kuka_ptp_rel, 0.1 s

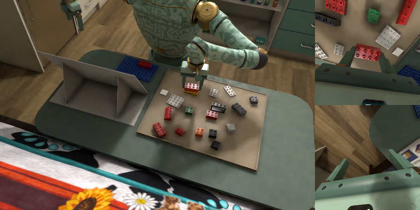R joints 139 74 -90 124 -120 135 -157, 455 -332 184, 0 0 -100, 35 94 0, 110. L joints 83 70 -45 129 146 -140 -52, 462 322 89, -1 1 -100, 33 -94 -1, 62. Torso joints 90. Base. Camera 1272 590 957, -56 -31 -77, -50 87 2

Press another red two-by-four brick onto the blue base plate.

R: PTP_REL {A1 0.07, A2 -0.01, A3 0.02, A4 0.00, A5 0.00, A6 0.08, A7 -0.03}
L: PTP_REL {A1 4.05, A2 -3.20, A3 -4.69, A4 1.44, A5 -0.34, A6 1.24, A7 3.59}
L: GRIP(52.5)
